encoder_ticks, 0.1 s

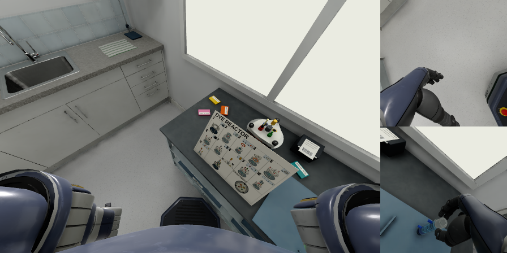R joints 86 70 89 42 -38 -75 -94, 14 -776 964, 0 0 -100, 71 -71 0, 27, tips 15 26 124, 24 67 126, 6 68 126, -10 40 66, -21 39 60. L joints 96 17 -1 22 -7 -34 -33, 29 467 595, -38 -44 -81, -38 -73 57, 96, tips 15 12 123, 21 -106 124, 4 -106 125, -13 -107 122, -28 -104 102. Torso joints 720. Base. Camera 102 1 1571, 57 2 -82, 4 -100 0
3023,2848,3064,2524,1620,1191,979,27,15,26,124,24,67,126,6,68,126,-10,40,66,-21,39,60,3142,2243,2042,2302,1973,1657,1677,96,15,12,123,21,-106,124,4,-106,125,-13,-107,122,-28,-104,102,720,0,0,2048

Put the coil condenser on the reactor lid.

3023,2848,3064,2524,1620,1191,979,19,15,30,124,24,61,126,6,63,126,-10,40,66,-21,39,60,3142,2243,2042,2302,1973,1657,1676,96,15,12,123,21,-106,124,4,-106,125,-13,-107,122,-28,-104,102,720,0,0,2048
